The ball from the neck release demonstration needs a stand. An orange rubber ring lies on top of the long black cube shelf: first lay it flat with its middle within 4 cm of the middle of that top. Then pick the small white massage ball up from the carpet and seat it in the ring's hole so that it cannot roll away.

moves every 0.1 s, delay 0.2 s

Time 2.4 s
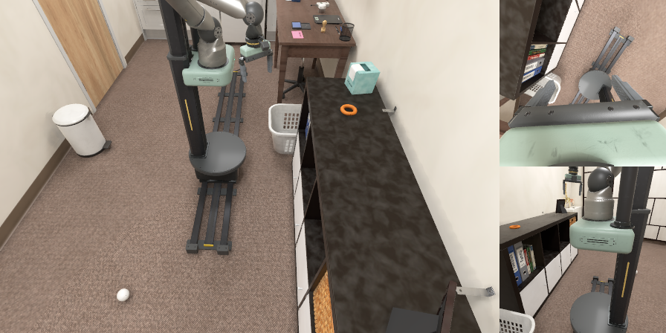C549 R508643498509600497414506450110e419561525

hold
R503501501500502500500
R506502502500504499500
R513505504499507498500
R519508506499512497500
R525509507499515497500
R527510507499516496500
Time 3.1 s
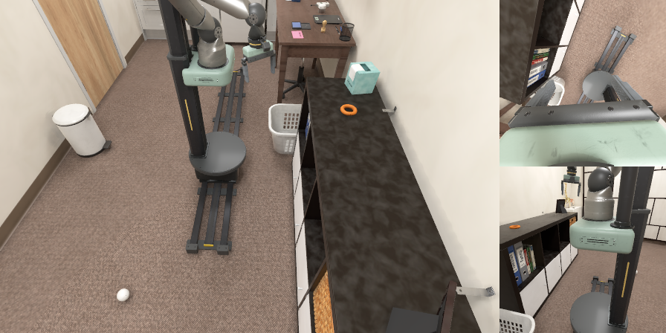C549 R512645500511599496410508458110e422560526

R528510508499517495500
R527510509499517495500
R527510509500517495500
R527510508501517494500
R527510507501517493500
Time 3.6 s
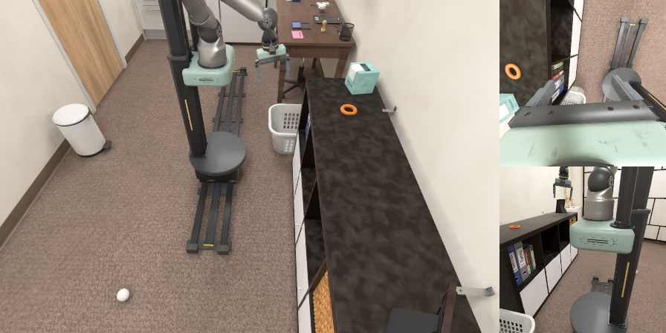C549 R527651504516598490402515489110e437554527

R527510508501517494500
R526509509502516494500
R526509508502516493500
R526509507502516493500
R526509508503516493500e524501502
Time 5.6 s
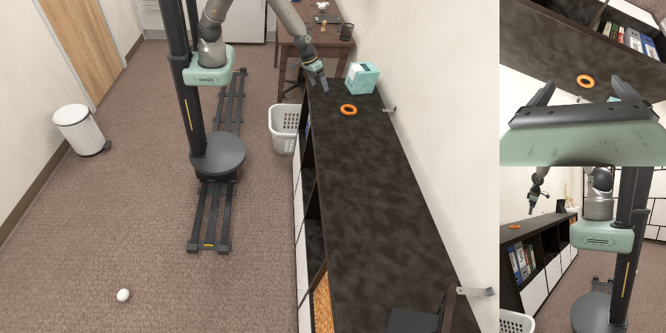C549 R584672521546587482477532592110e493555541

R523508507508514494500e521508513
R522508507509514493500
R522508508509514493500
R523510506508514492500
R526512506508513491500
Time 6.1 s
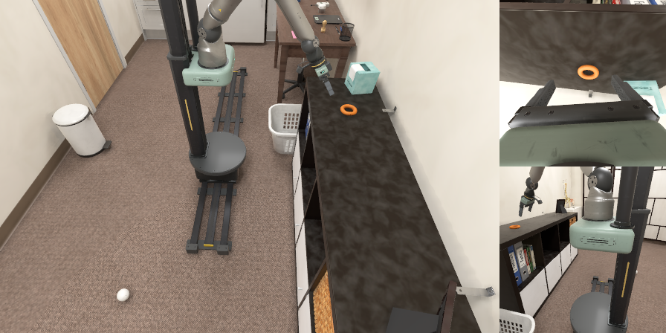C549 R598677526553583482509515598110e508561551

R529513506507512491500
R530518501505511492500
R526519499503508494500
R517515497
R508509497
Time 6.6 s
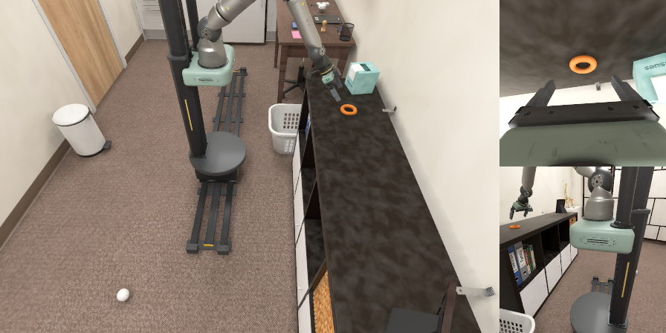C549 R612685528560577480530501595110e523569566

hold
hold
R500500500
hold
R503504499
R507509498
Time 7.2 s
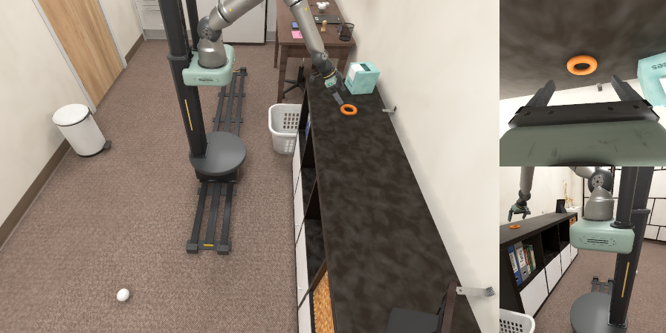C549 R615688527561577480532500595110e528575568

R512517496
R517523495
R519525495
R517522495
R513517496
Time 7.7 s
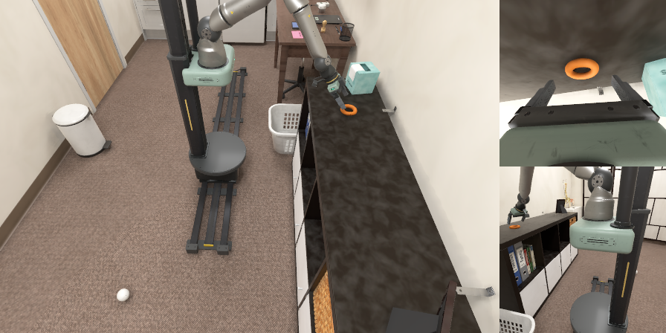C549 R622697525561577480532500595110e534585564

R510513497
R507508498
R503503499
hold
R500499500500500499460
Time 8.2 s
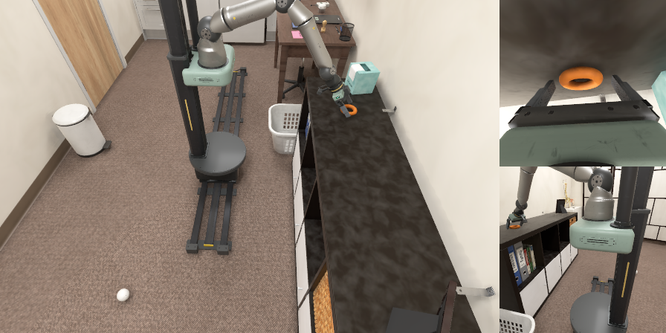C549 R627704523561577479532500595110e536592561

R500500500500500500460
R500500500500500500460
R499501500500500500490
R500501501500500500490
R499498501500500500490
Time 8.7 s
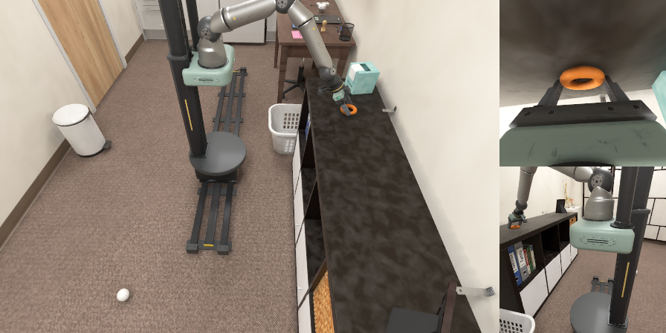C549 R628704523561576480532500595079e537592562

R497493501
R494486501
R492480502
R492480503
R494485502
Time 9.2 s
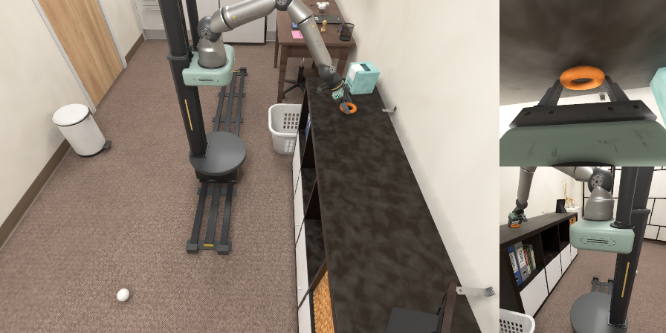C549 R626701524561576480532500595079e535589563

R497492501
hold
hold
hold
R500499500 B500498500
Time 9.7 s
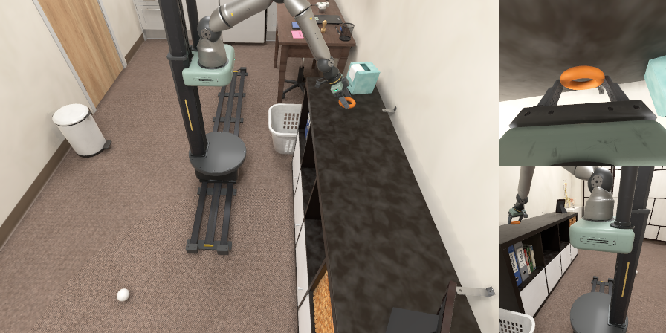C549 R623694525561576480532500595079e532583563

B500491501
R500500500 B500482501
B500473502
B500464502
B500457503
B500451503
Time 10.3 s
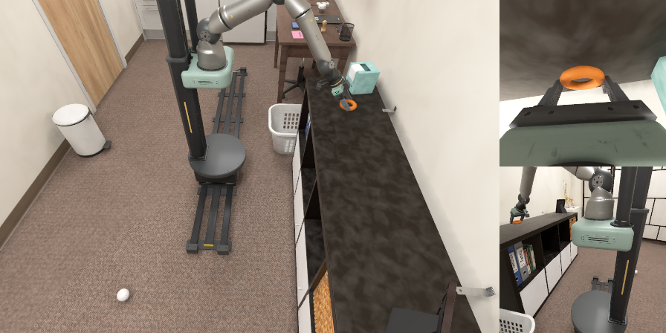C549 R623694518561576480532500595079e532583556

B500445503
B500440504
B499437504
B499434504
B499433504
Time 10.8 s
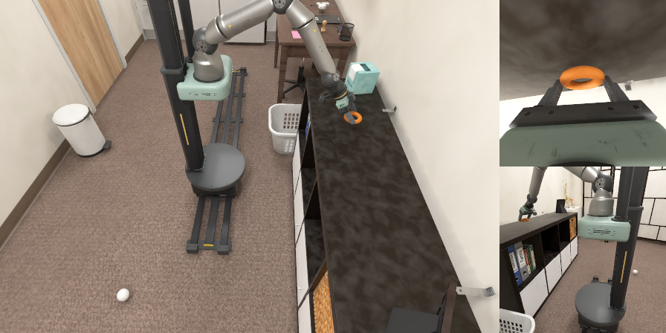C549 R623694492562576480530500595079e531583528

B499433505
B499434504
B498436504
B498440504
B498445504
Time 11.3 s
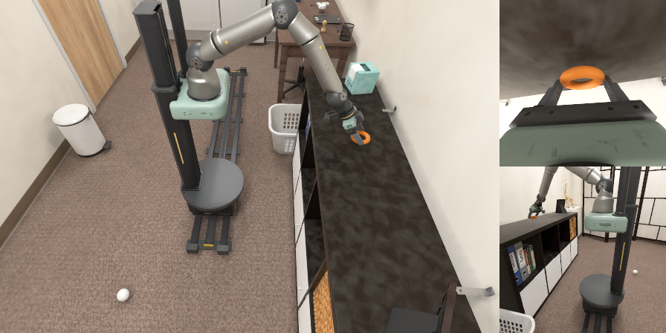C549 R622694454562576482529500596079e529583486

B498450503
B499456503
B499463502
B498472502
B499480501
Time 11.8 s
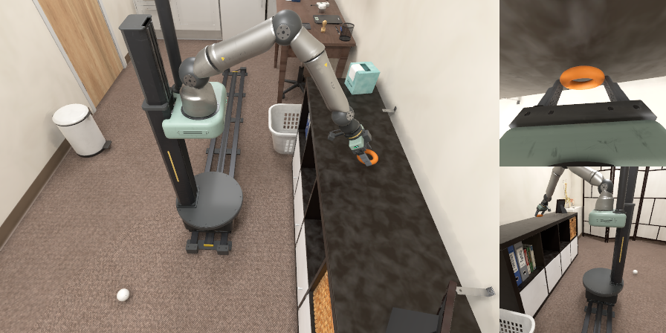C549 R622694430562576482527500596079e529583464

B500489501
hold
hold
hold
hold
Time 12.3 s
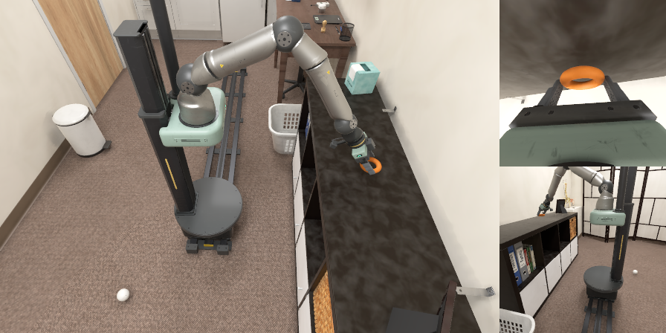C549 R621694421562576483527500596079e528583455

hold
R500504498
R500510496
R500516495500501500500
R500519496
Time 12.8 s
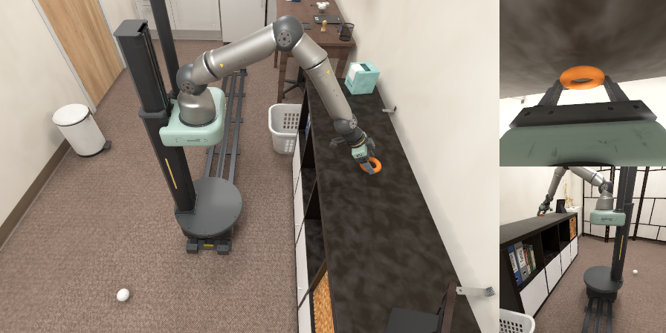C549 R621695421562576483527500596079e528583455

R499517497
R500512499500500500530
R500506500
hold
hold
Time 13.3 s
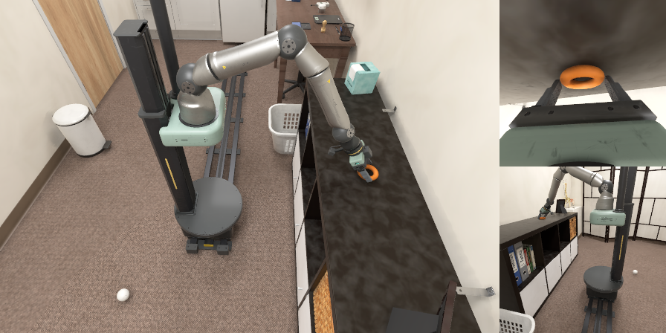C549 R621704419562577482528500596110e532590456

hold
hold
R495494501
R489487503
R481477506
R473470506500501500500
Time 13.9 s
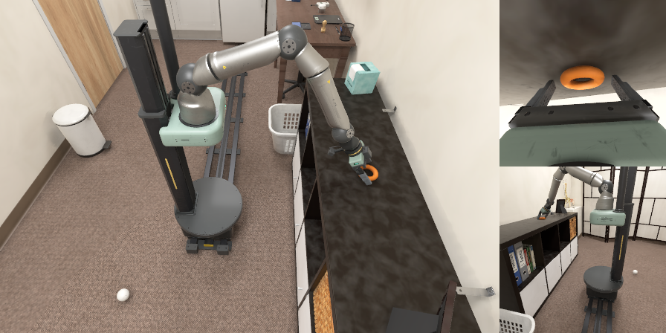C549 R621703419562577482528500596109e532589457

R463469504500502500500
R455475500500503500500
R450485495500504501500e482475519
R448494490500505501500
R447499488500506500500
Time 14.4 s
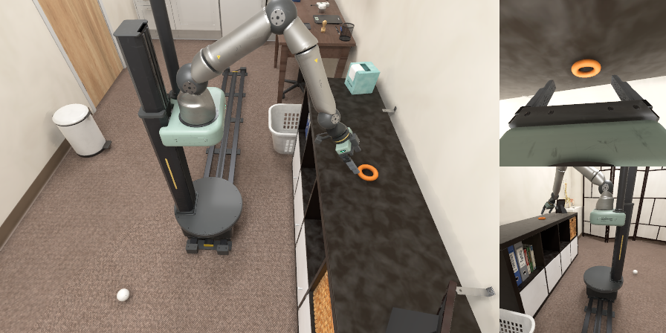C549 R603688421562576480531500595109e522572465

R447501486500507500500
R447500484500507501500
R448501482500508501500
R450501479500509500500e495495498
R453501475500509501500e498498493
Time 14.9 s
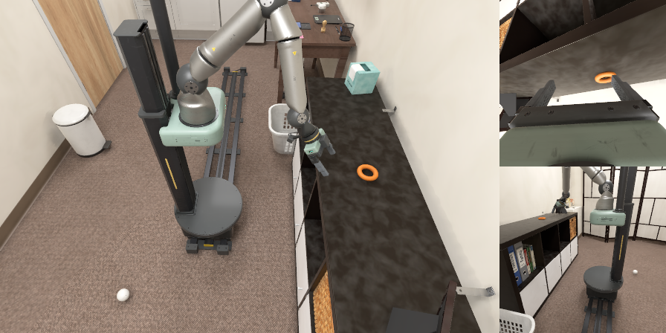C549 R574687415559577474541500591109e515564470

R457501467500510501500e499499485
R461502460500512500500
R463504458500513500500
R463504457500513501500
R463505458500513500500
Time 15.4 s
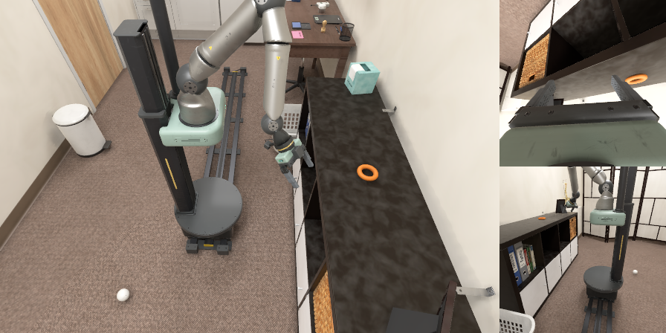C549 R548687398552577463558500581109e514563464

R462506460500513500500
R460507463500513501500e503511475
R458508465500513500500e503513475
R456510467500513500500e502514472
R454511469500513501500e500514471
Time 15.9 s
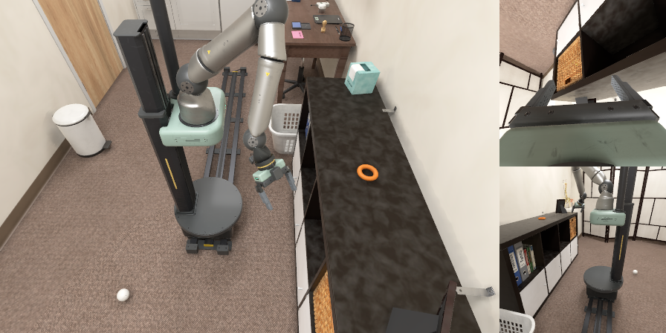C549 R527690376541577451577500564109e515567448

R454512472500512500500e499515470
R452513474500512500500e498517469
R451513477500513500500
R451514479500513500500
R450516482500513500500
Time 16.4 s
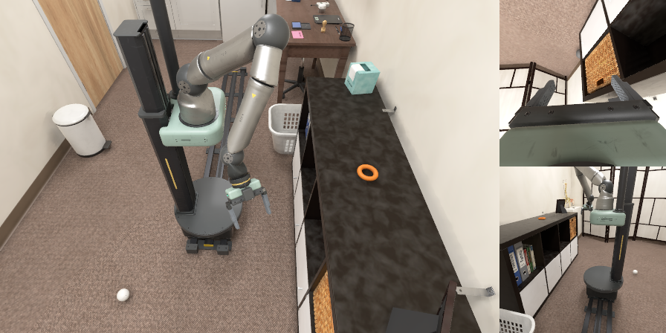C549 R501697359528577443590500544109e514575431

R449517484500513501500e494523470
R449517487500512501500e493525471
R449518490500512500500e488525469
R448519492500512500500e486525469
R448520494500512500500
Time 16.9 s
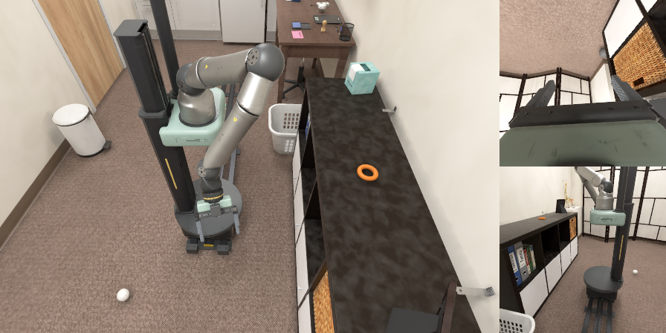C549 R470707349511578438598500518109e508590410

R448520497500512500500
R448521500500512500500
R450522502500512500500e481529475
R450522504500512501500
R450522506500512501500
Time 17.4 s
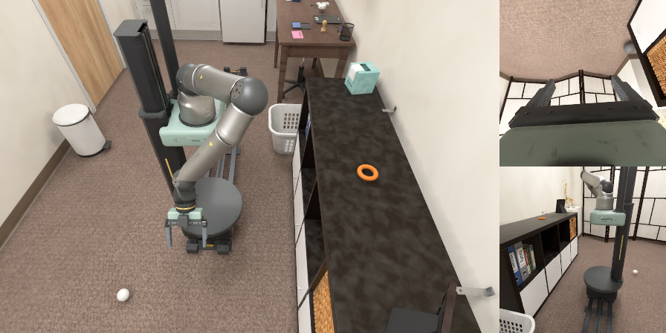C549 R443717347499578437600500497109e499601396

R450523509500512500500
R451524511500512500500e473530481
R452524513500512500500e474532484
R453524515500511500500
R454525518501511500500
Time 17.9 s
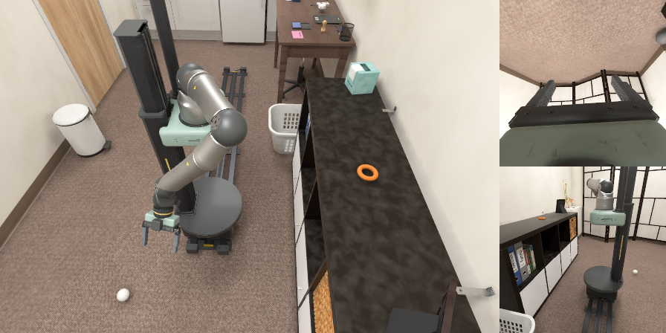C549 R415730351484578439597500474109e485617384

R455525519500512500500
R456526520500512500500
R455526519500511500500e468530494
R455526517500510501500
R454527512500509501500
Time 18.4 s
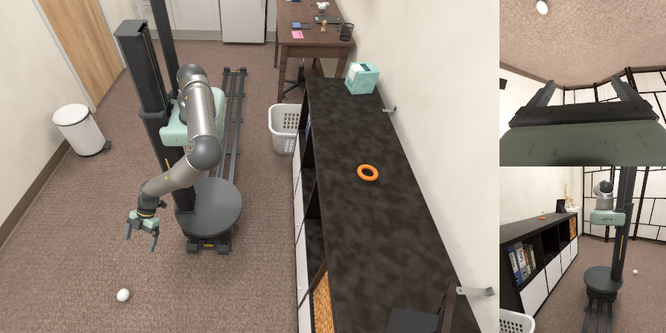C549 R389744360471578444588500453109e467633377

R453527507501509500500
R453527503501508500500e461524503
R454527501500508500500e461526506
R454527499500508500500e459524508
R453526498500507500500e460522510
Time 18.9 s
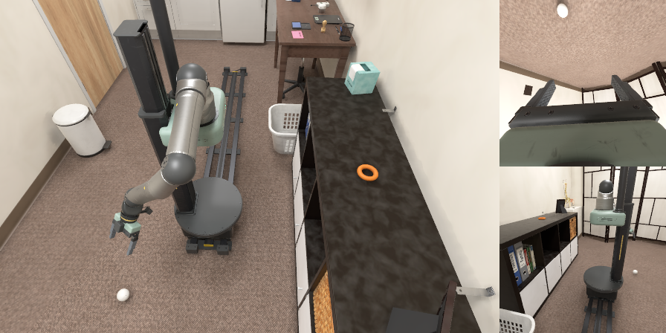C549 R361761366461578451578500437109e441651377

R456524497500506500500
R461522497500506500500
R471516497500505500500
R482510498
R492504499500501500500
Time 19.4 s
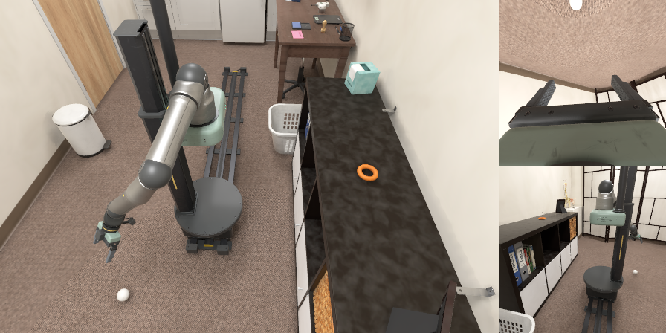C549 R338774365455578456570500428109e424660383

R497502500
R500500499
hold
hold
hold
R500501500
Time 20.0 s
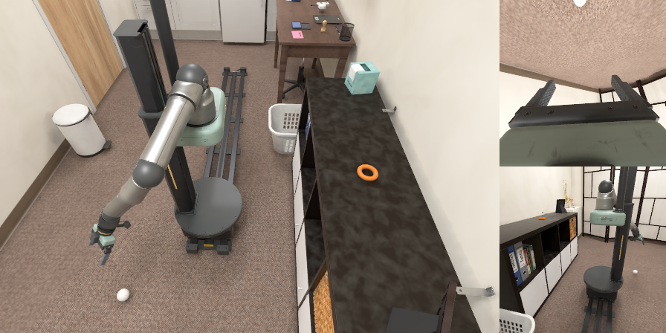C549 R333777364454578458568500427109e419662385

R500503500
R500506500e503508500
R500510500e503512499
R501512500e501513499
R500514500e501515499
R500518500e500518500
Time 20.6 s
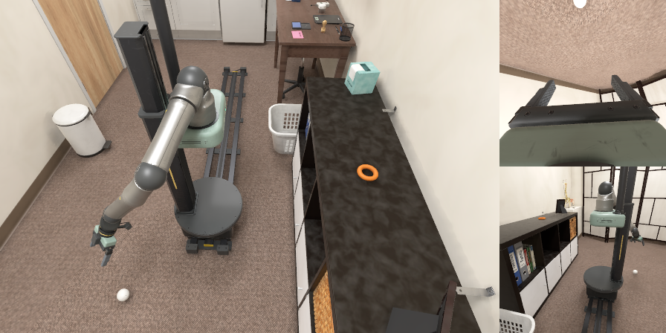C549 R333781364454578458568500427109e419666385

R500521500e499521501
R500524500e499523502
R500524500e499523502
R500520500e500520500
R500519500e500520500
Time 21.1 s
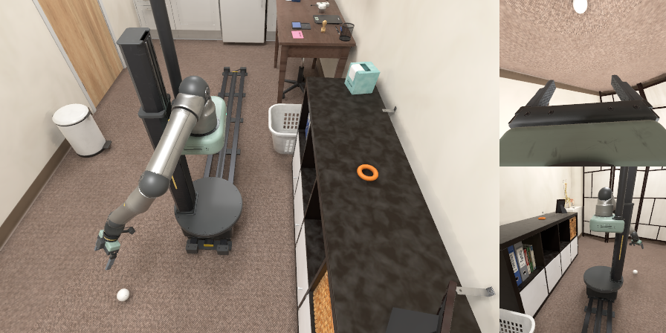C549 R333792365454578458568500427109e419676385

R500520500e500519500
R500520500e500519500
R500520500e500520500
R500518500e501519499
R500520500e500521500
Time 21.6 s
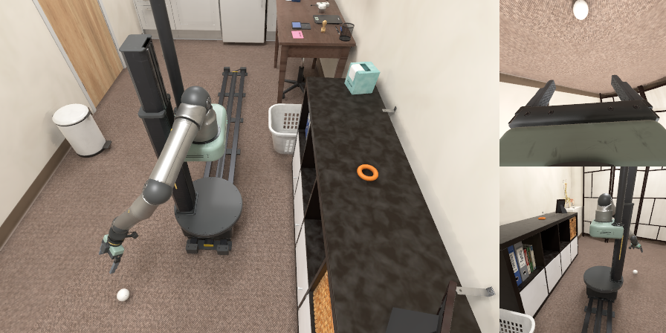C549 R333804365454578458568500427109e419688386

R500521499e500520500
R500521500e500521500
R500520500e501520500
R500519500e500519500
R500519500e500518500
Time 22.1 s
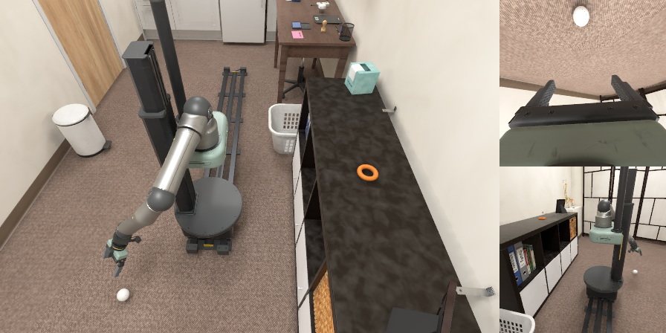C549 R333815365454578458568500427109e419699386

R500518500e500518500
R500519500e500518500
R500519500e500519500
R500519500e501519500
R500519500e500519500
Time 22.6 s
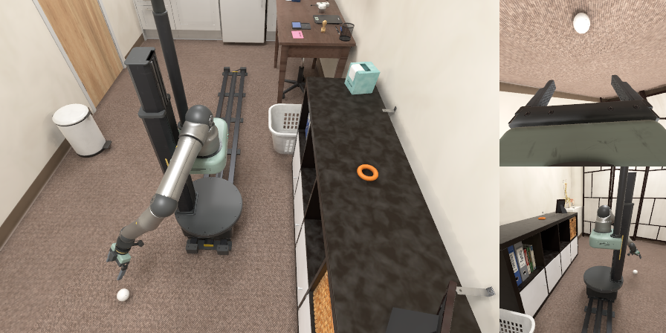C549 R333826364454578458568500427109e419710386

R500519500e500519500
R500519500e500519500
R500519500e500519500
R500519500e500519500
R500518500e500518499
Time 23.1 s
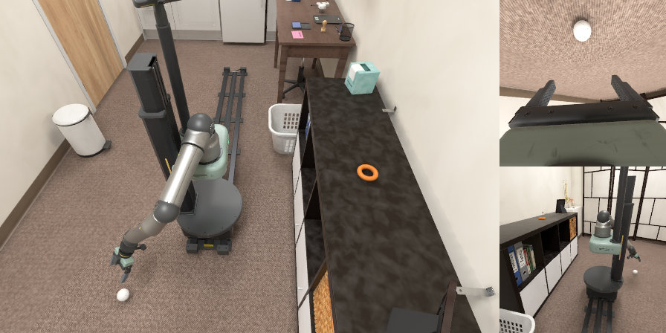C549 R333836364454578458568500427109e419721386

R500520500e500520499
R500521500e501521500
R500521500e500521500
R500520500e500520500
R500520500e500520500
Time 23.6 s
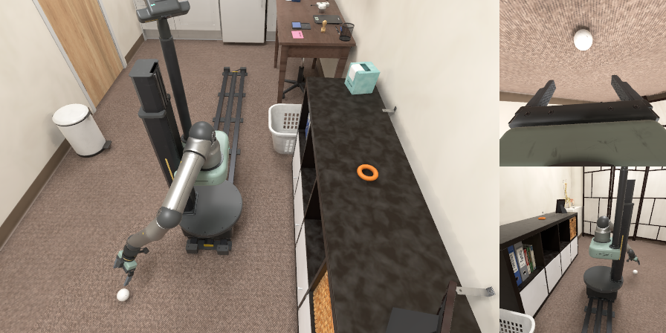C549 R333848364454578458568500427109e419732386

R500519500e500519500
R500519500e500519500
R500519500e500519500
R500520500e500520500
R500521500e500520500
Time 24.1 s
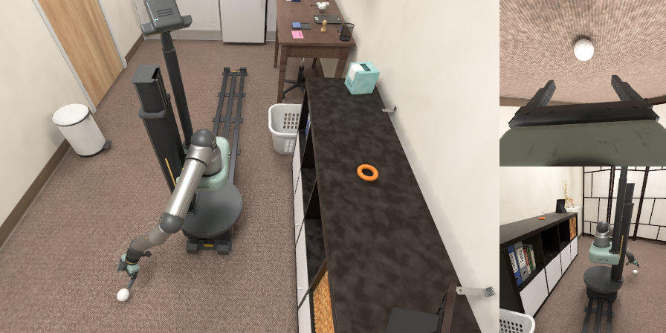C549 R333860364454578458568500427109e419745386

R500520500e500520500
R500519500e501519500
R500519500e501519500
R500518500e501518499
R500515500e501516498
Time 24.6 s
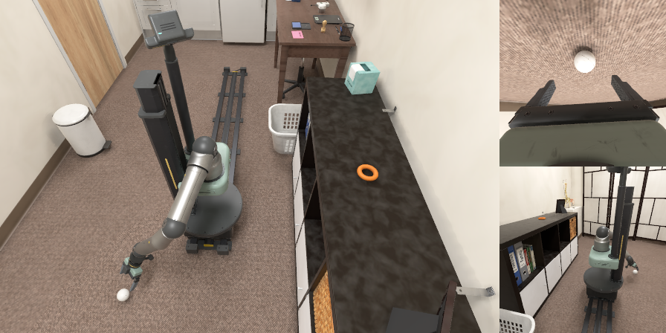C549 R333870365454578458568500427109e419754386

R500511500e501512498
R500508500e500508499
R500506500e500505500
Re500503500
hold
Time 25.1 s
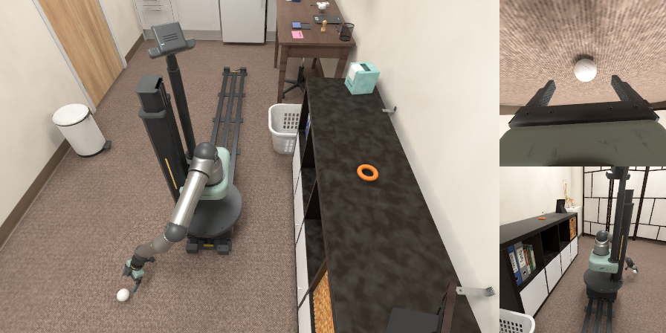C549 R333877364454578458568500427109e419762385

hold
hold
R498505497
R495509492500499501493
R491515487
R487519483500499500497
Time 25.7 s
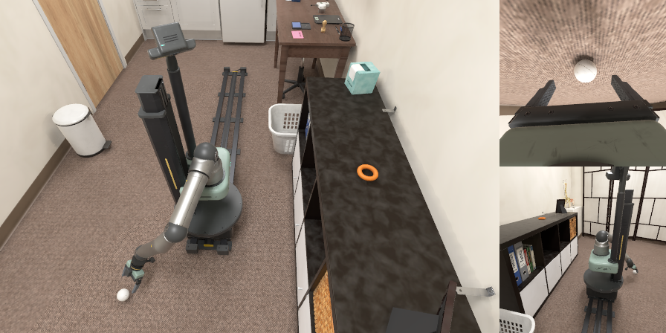C549 R333878364454578458568500427109e419763385

R487520484
R489518486
R491516489e483514516
R492514492499500501496e485513516
R493511494e487512515
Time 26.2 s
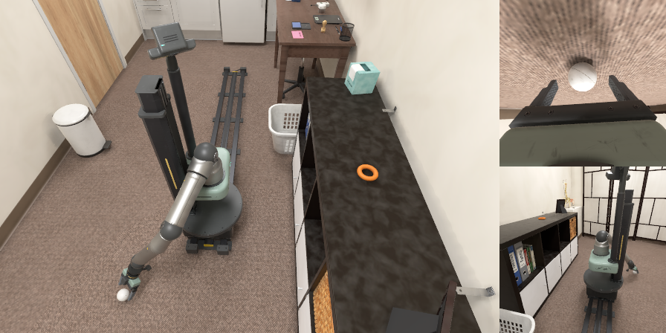C549 R327887356455578457569500428099e410772393

R495510495500500500500e490511513
R497505497e495507507
hold
hold
R500500499500500500460
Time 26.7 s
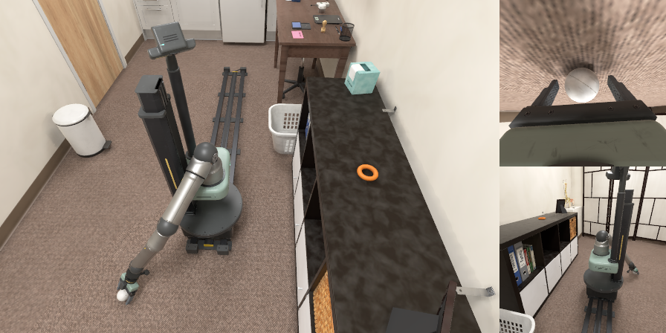C549 R323893353454578457569500428095e404778400

R500500499500500500460
R500500500500500500460
R500501501500500500490
R501499501500500500490
R502493502500500500490
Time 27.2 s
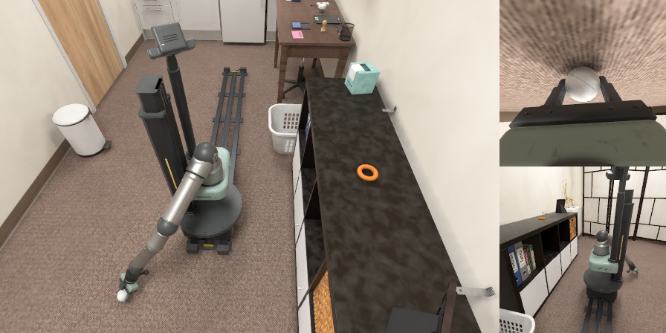C549 R323893352454578457569500428063e404778400

R503485502
R505474504
R507467507
R506471506
R504481504
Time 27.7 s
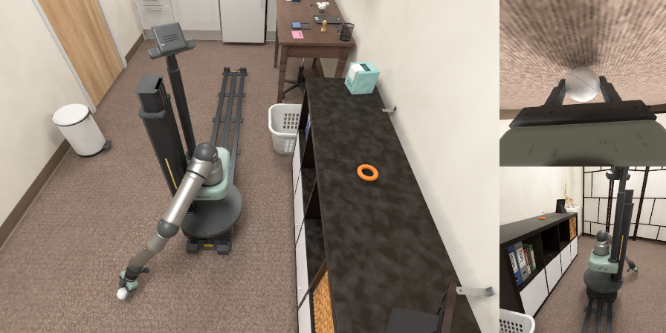C549 R325884354454577456569500428063e409767391

R502491502
R501497500
hold
hold
R504494500
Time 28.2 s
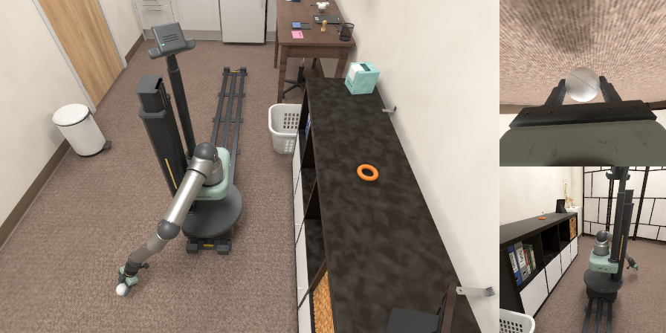C549 R327877356454578457569500428063e411762388

R510487501500499500500e513489491
R518476502e522480485
R525468504500499500500e527471482
R529462503500498500500e531465482
R532460504500498500500
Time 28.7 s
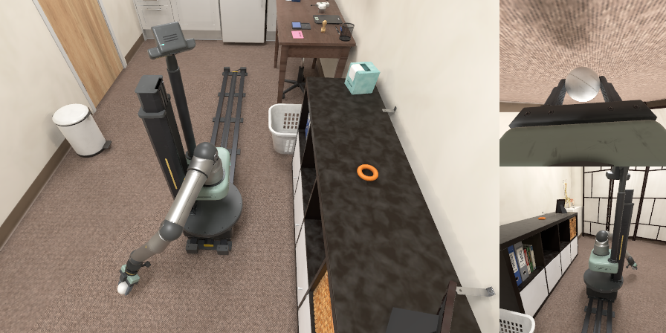C549 R333869356455577456570500429063e420753382

R533458504500498500500
R532458504500498500500
R533458504500498500500e531461494
R533459503500498499500
R532458502501498500500
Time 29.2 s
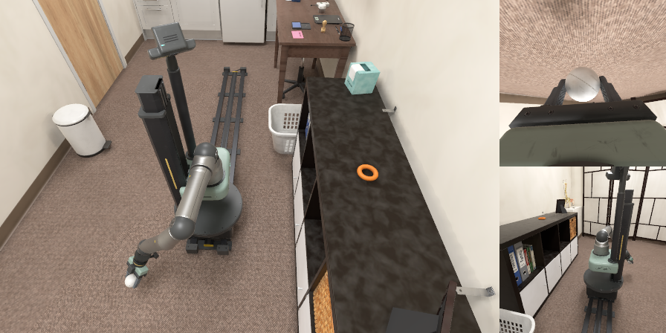C549 R349849359456577454572500431063e434736376

R532458502500498500500e533460503
R533458501500498500500
R532458499500497500500
R532458497500497500500
R533458495500497500500
